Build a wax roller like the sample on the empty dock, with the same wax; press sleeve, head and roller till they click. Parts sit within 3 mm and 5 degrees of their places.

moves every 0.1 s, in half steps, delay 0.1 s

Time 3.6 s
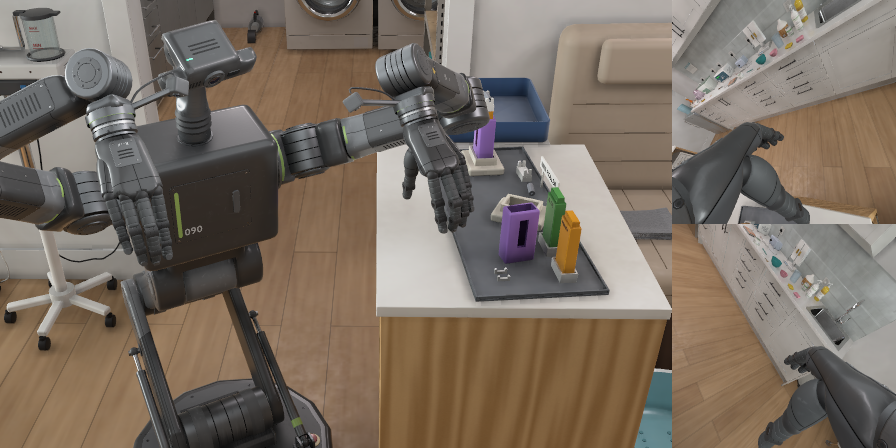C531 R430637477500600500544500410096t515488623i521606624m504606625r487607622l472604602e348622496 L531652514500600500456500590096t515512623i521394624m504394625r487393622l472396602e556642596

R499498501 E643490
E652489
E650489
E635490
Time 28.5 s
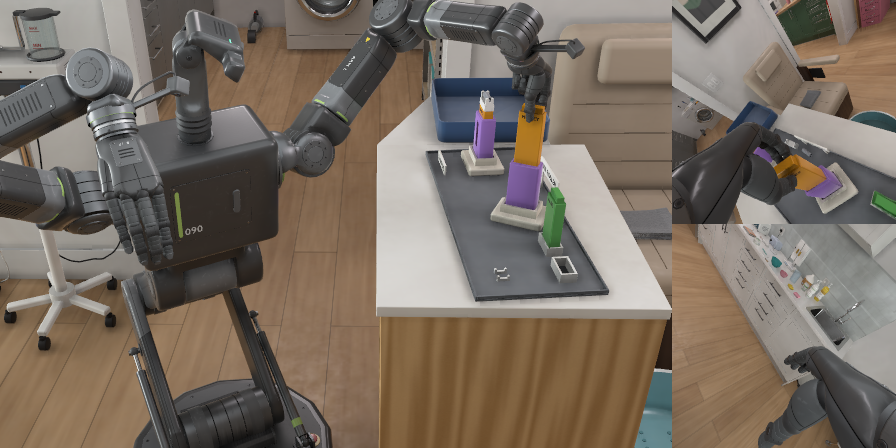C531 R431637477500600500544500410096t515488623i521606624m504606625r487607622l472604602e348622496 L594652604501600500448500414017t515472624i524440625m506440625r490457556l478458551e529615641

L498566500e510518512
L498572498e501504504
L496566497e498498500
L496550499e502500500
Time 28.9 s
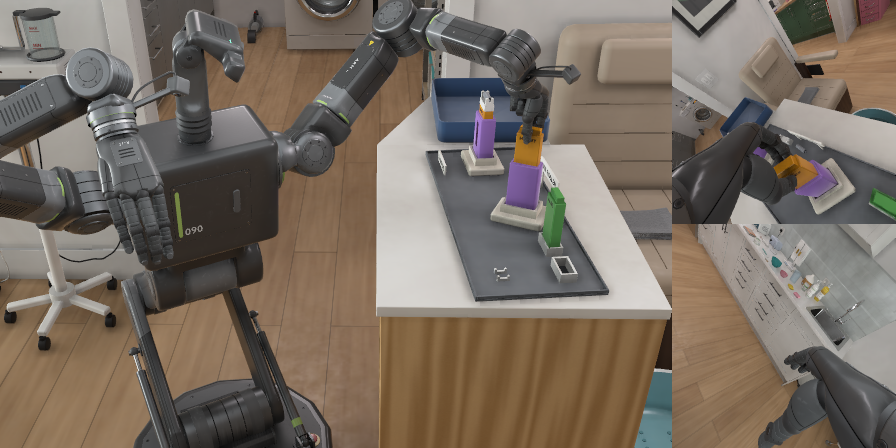C531 R431637477500600500544500410096t515488623i521606624m504606625r487607622l472604602e348622496 L594664604501600500448500415017t515472624i524440625m506440625r490457556l478458551e530617643

L498536500e505508503
L498522500
L498514500500500502500
hold
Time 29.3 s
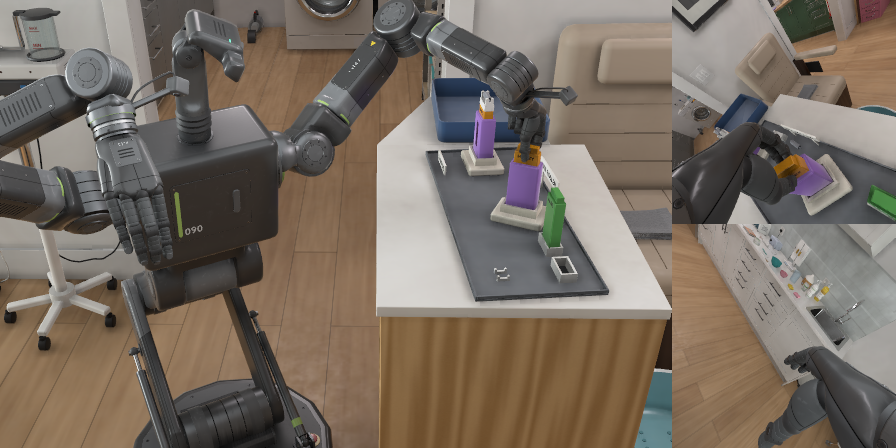C531 R431637477500600500544500410096t515488623i521606624m504606625r487607622l472604602e348622496 L594673604501600500448500414017t515472624i524440625m506440625r490457556l478458551e531618643

hold
hold
Lt500489497i499504498m500505498
Lt499500500i500501500m500501500
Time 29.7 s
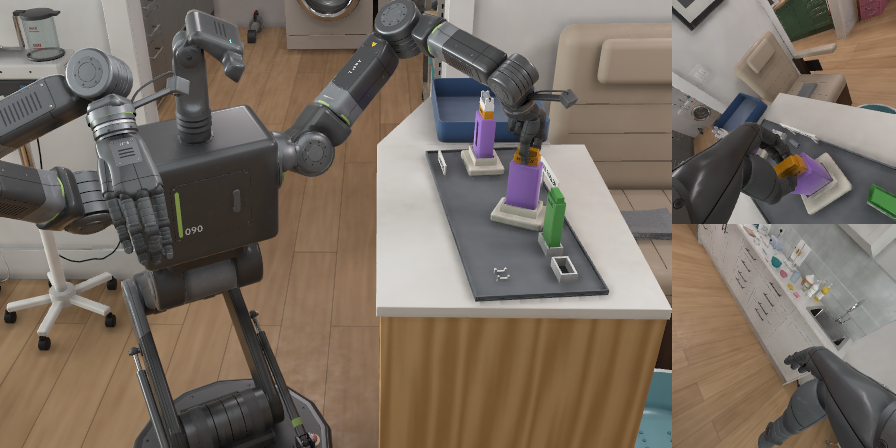C531 R431637477500600500544500410096t515488623i521606624m504606625r487607622l472604602e348622496 L594673604500600500448500414017t515472624i524440625m506440625r490457556l478458551e531618643

Lt500501500i500499500m500499500
Lt500502500i500499500m500499500
Li500498500m500498500
L498494500t500502500i500497500m500497500
L498484500t500507500i500491500m500490499r500501504l500502502
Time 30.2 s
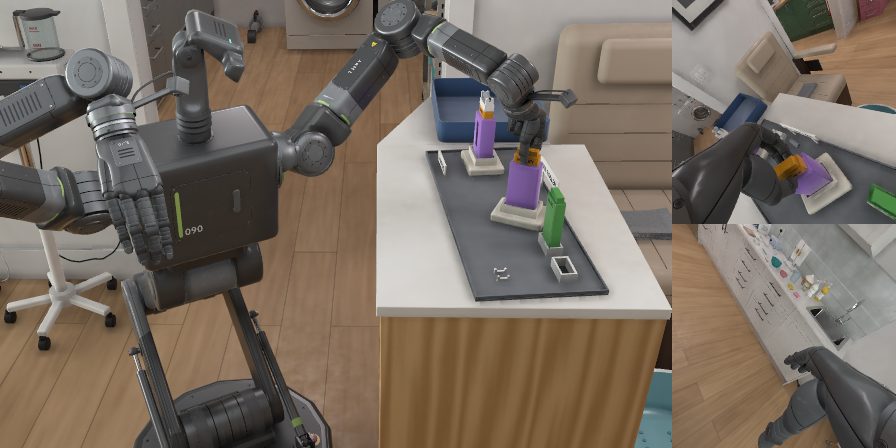C531 R430637477500600500544500410096t515488623i521606624m504606625r487607622l472604602e348622496 L594673603500600500448500414022t515475625i524437625m506438626r490457556l478458551e531618643

L498470500t500505500l500501503
L498448502t500502500i500494500r500502507l501502506
L498434508500504500500
L505442526500516500500r500499503l500500503
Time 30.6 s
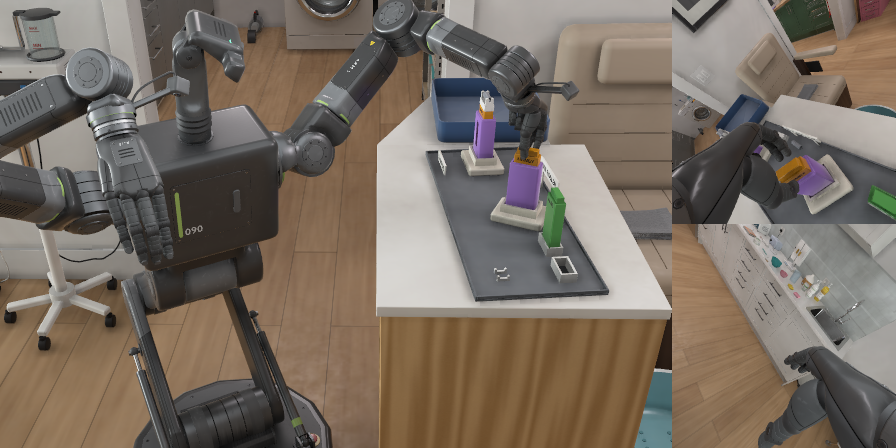C531 R431637477500600500544500410096t515488623i521606624m504606625r487607622l472604602e348622496 L594666604500600500448500415036t515479625i524429625m506428625r490459562l479460556e529616642

L510464549502528502500r500500502l500500502
L519484577505544505500r500500502
L524496599507558506500r500501502
L528506610507566506500l500500501e453548586
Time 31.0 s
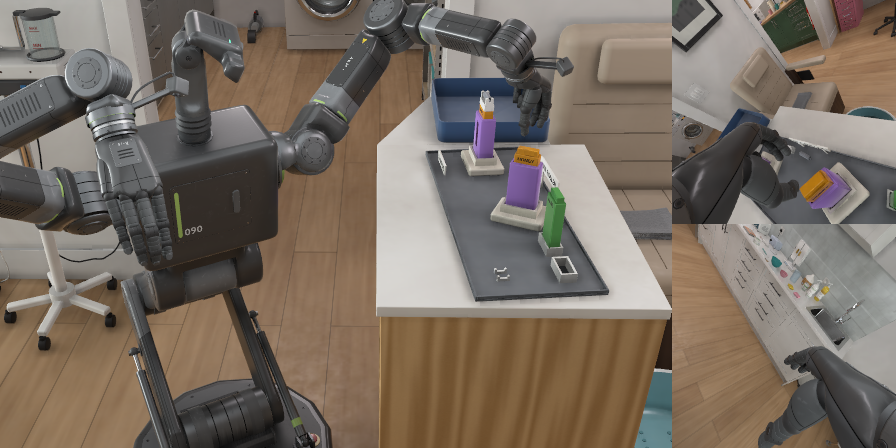C531 R431637477500600500544500410096t515488623i521606624m504606625r487607622l472604602e348622496 L597660615498600502430500429036t515479625i524428625m506428625r490459565l478461559e523621654

L527518614509568506500
L526544612511568504500
L525572605510564502500
L521596586508554500500
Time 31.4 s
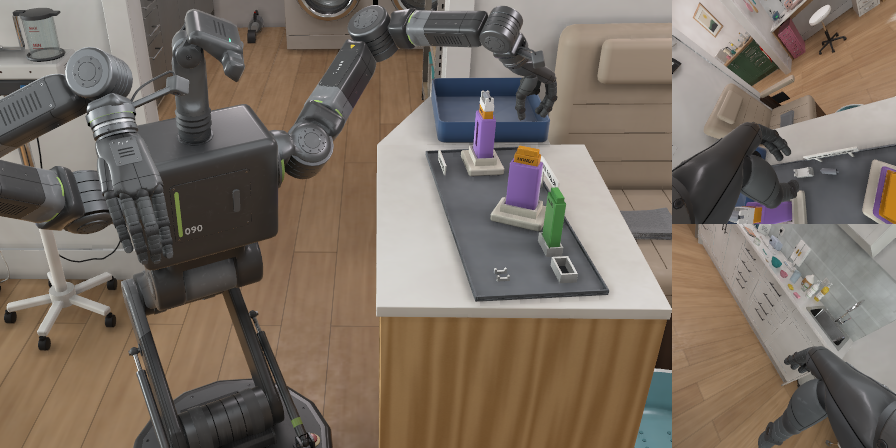C531 R430637477500600500544500410096t515488623i521606624m504606625r487607622l472604602e348622496 L602664636496600508407499462036t515479625i524428625m506428625r490460566l478461559e516629666

L517606567508542500500
L507604536506524499500
L501594515502510500500
L498570502
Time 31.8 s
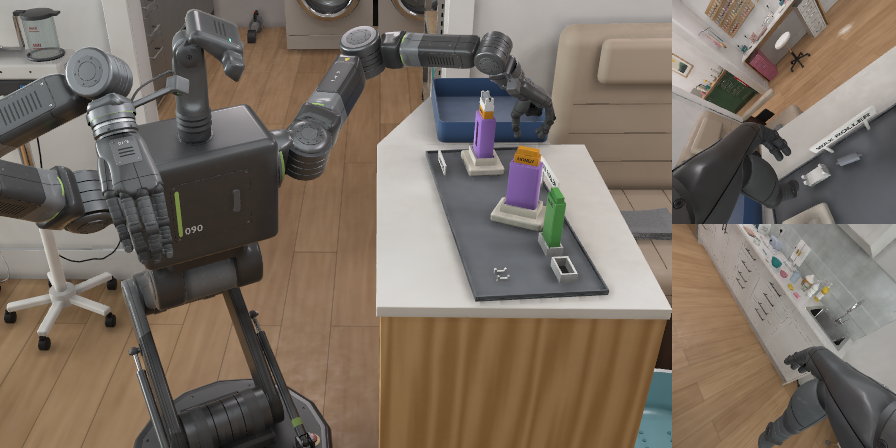C531 R430637477500600500544500410096t515488623i521606624m504606625r487607622l472604602e348622496 L606687651499599513400500492036t515479625i524428625m506428625r490460566l478461559e510644676

L498546498
L500520498
hold
hold
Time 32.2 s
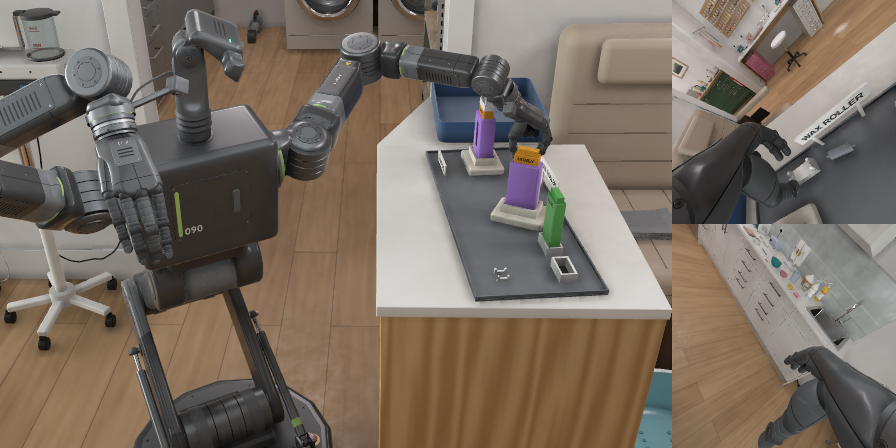C531 R430637477500600500544500410096t515488623i521606624m504606625r487607622l472604602e348622496 L606696651499599513400500492036t515479625i524428625m506428625r490460566l478461559e511646677

hold
hold
hold
L499498496
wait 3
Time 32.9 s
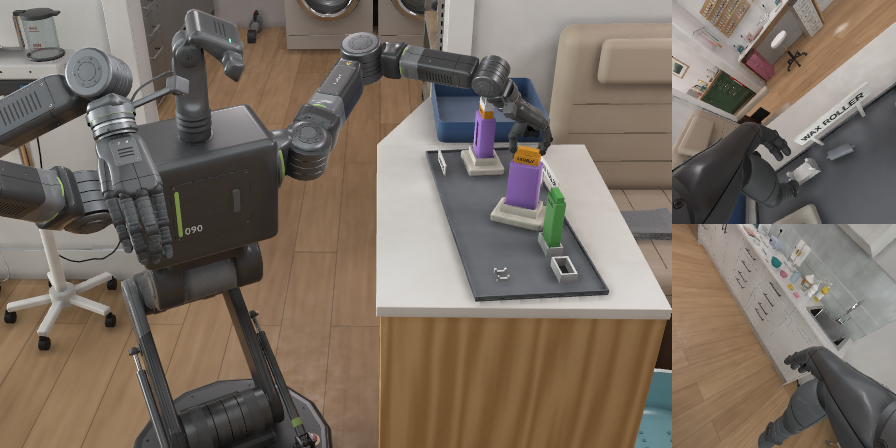C531 R430637477500600500544500410096t515488623i521606624m504606625r487607622l472604602e348622496 L606696651499599513400500492036t515479625i524428625m506428625r490460566l478461559e511646677

L500496498t500497500i500501500m500501500
Lt501490498i500505499m500504499r500500499l501500499
L498502498t500496500i500502500m500501500r500500501l501500500
L496514497t500501500r500500501
L496530497m500499501
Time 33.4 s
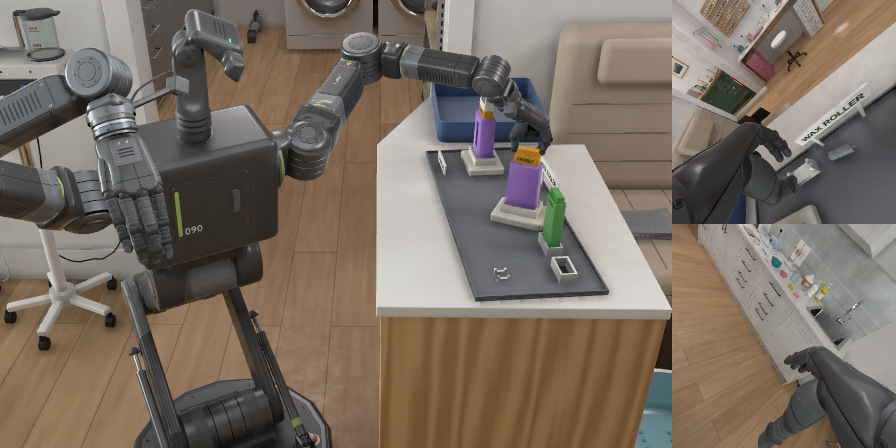C531 R430637477500600500544500410096t515488623i521606624m504606625r487607622l472604602e348622496 L606696651499599513400500492026t516472624i524431625m506431625r490460565l479461559e511646677

L498544498502502500500
L498548498
L498540498
L498524498
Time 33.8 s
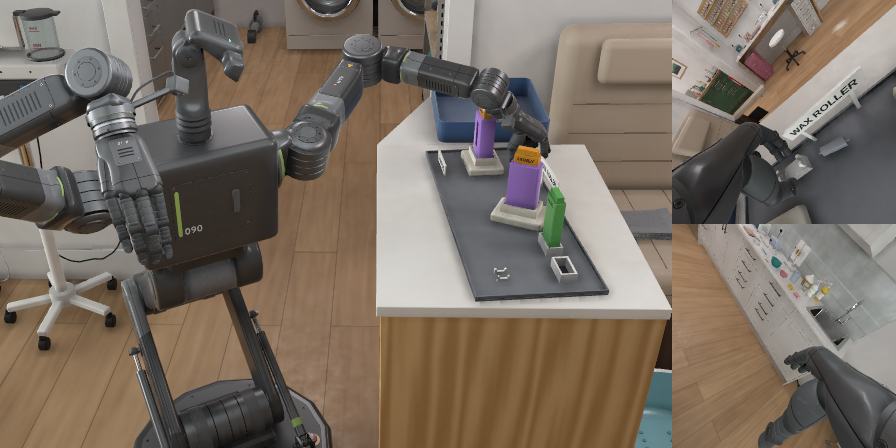C531 R430637477500600500544500410096t515488623i521606624m504606625r487607622l472604602e348622496 L605705651499599514400500493031t515476624i524430625m506429626r490460566l479461559e511648677

hold
L498500498
hold
hold
Lt500495500i500505500m500506500
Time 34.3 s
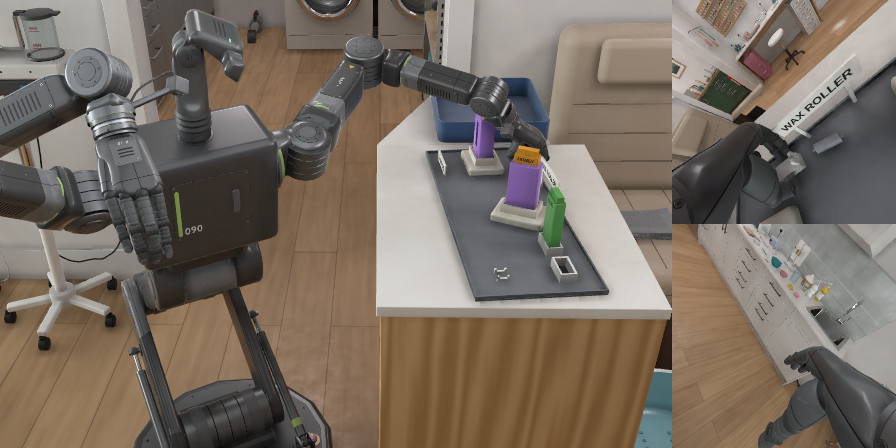C531 R430637477500600500544500410096t515488623i521606624m504606625r487607622l472604602e348622496 L605707651499599514400500493031t515476624i524430625m506429626r490460566l479461559e512648677

L500496498500498498500
Li500505500m500506500
L498498498t500496500i500505500m500506500
Li500505500m500506500
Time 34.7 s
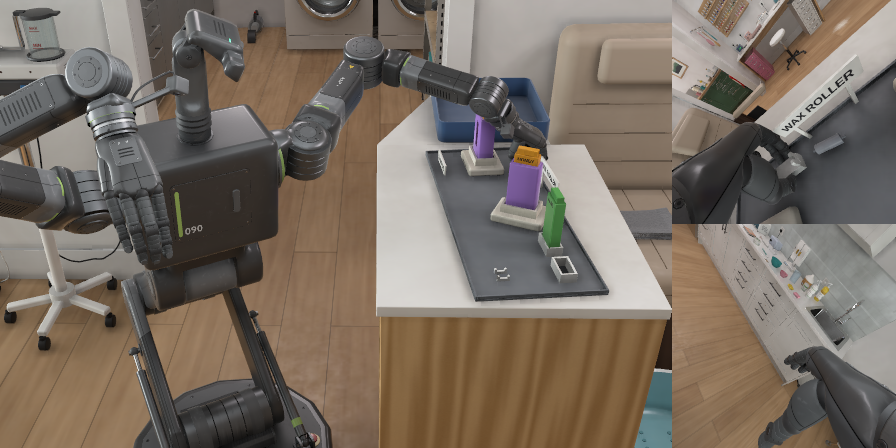C531 R430637477500600500544500410096t515488623i521606624m504606625r487607622l472604602e348622496 L606707651499599514400501492020t515472624i524436626m506436626r490460566l479461559e511648677

Lt500501500i500501500m500501499
Lt500493498i499503499m500504498r500500499l500500499
Lt501484495i499507497m500507496r500500497l500500497
Lt502479493i499509497m499509496
Lr500500497l501500497
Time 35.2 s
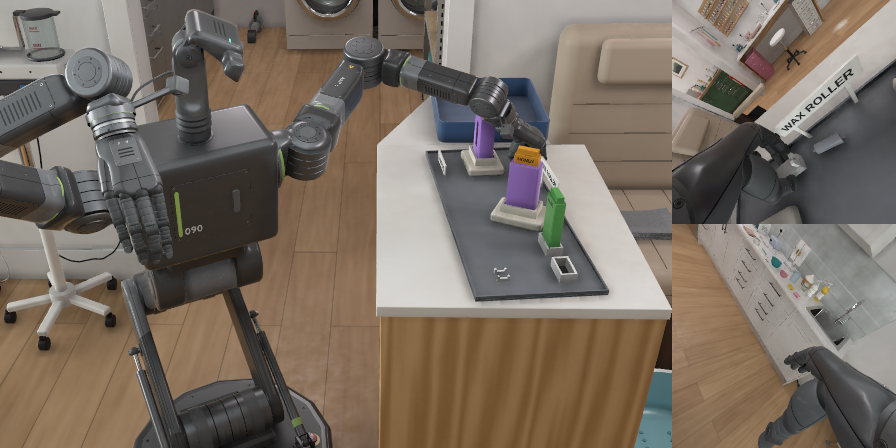C531 R430637477500600500544500410096t515488623i521606624m504606625r487607622l472604602e348622496 L605707651499599514400500492017t515470624i524438625m507438625r490460564l479461558e511648677

Li498509497m499510496r500500497
Lt502481494i498510497r500500497l501499498
Lr500500497l500500498
L500496498
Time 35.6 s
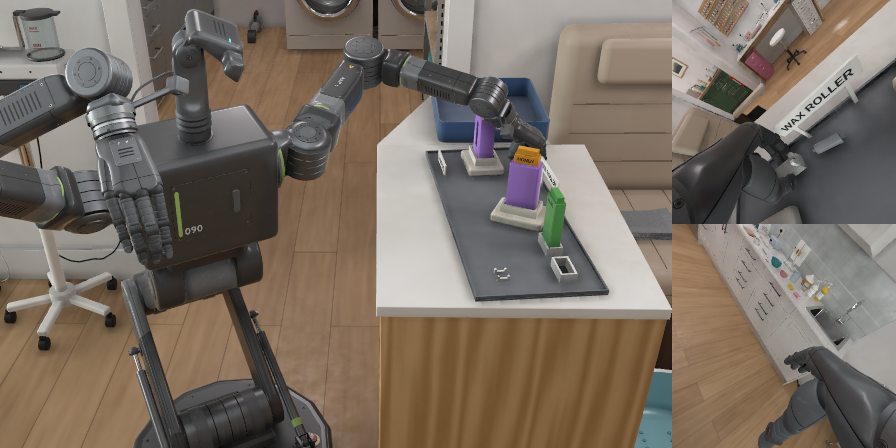C531 R430637477500600500544500410096t515488623i521606624m504606625r487607622l472604602e348622496 L605707651499599514400500492017t515470624i523438625m506438625r490460561l479460555e511648677

L500494498r500499497l500500498
L500488498
L498478498
L498456500r499499498l500499499
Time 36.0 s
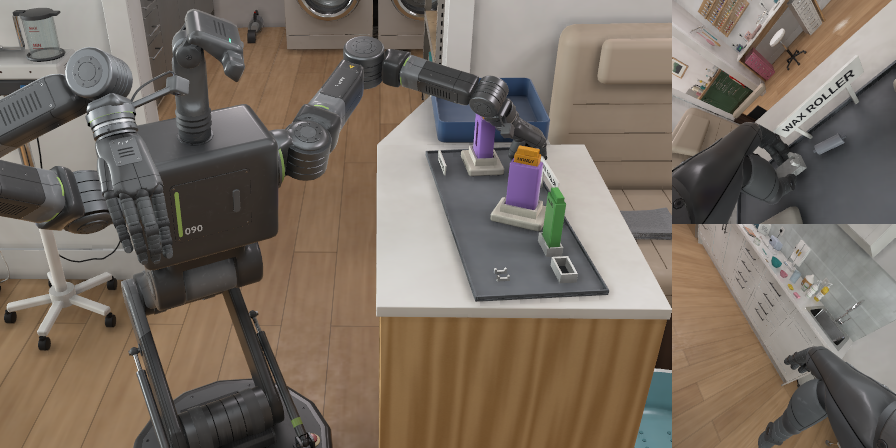C531 R430637477500600500544500410096t515488623i521606624m504606625r487607622l472604602e348622496 L606707651499599514400500492017t515470624i523438625m506438625r491459558l479460553e511648677

L498428498
L498406491500496500500
L494394478500490502500m500509497r500499499l500499499
L489390455500476502500
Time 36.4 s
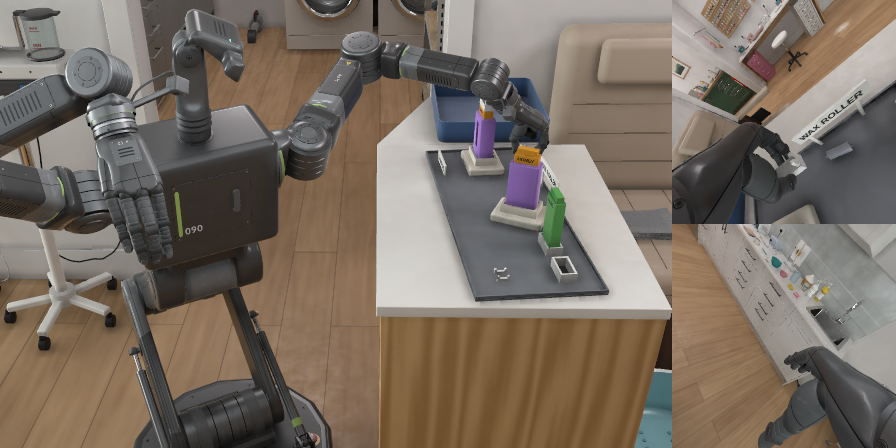C531 R430637477500600500544500410096t515488623i521606624m504606625r487607622l472604602e348622496 L605694650499599514400501491017t515470624i523438625m506438625r490458556l478459552e511644676

L482390427500458500500
L477392405500444500500
L473402392500438500500
L473420386500432500500
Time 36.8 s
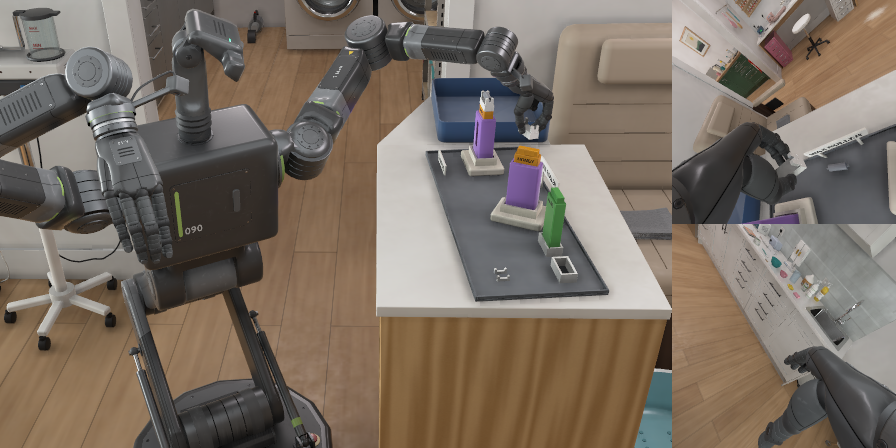C531 R430637477500600500544500410096t515488623i521606624m504606625r487607622l472604602e348622496 L602673638496599513406500467017t515470624i524438625m506438626r490458556l478458551e516633668

L473448384500432500500
L473474392500434500500e553442391
L474490399500438502500e538440387
L478500418500450500500e528456404
